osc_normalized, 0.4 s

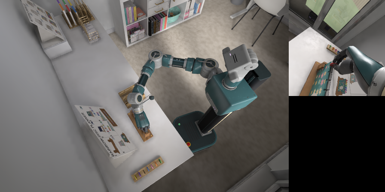R 542 -2 919, 6 16 -99, -10 98 15, 0, tips 13 41 123, 24 55 125, 6 56 126, -11 43 56, -22 42 51. Base. Camera 633 310 1990, -13 -44 -89, -95 32 -1

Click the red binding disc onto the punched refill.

[-0.005, -0.005, 0.017, 0.000, 0.000, 0.000, 1.00, -0.003, -0.008, 0.006, -0.002, 0.008, 0.004, 0.000, 0.000, 0.000, 0.000, 0.000, 0.000, 0.000, 0.000, 0.000, 0.000, 0.000, 0.000]
